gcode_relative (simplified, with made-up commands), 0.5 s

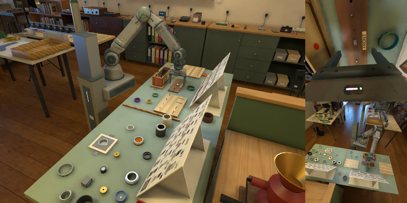R 253 -461 34, 0 0 -100, 20 -98 0, 96. Base. Camera -871 -1046 680, 68 49 -54, 59 -81 2

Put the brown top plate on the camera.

G91 G1 X-0.9 Y-0.2 Z-19.0 A0.2 B-0.5 C0.0 S96.2
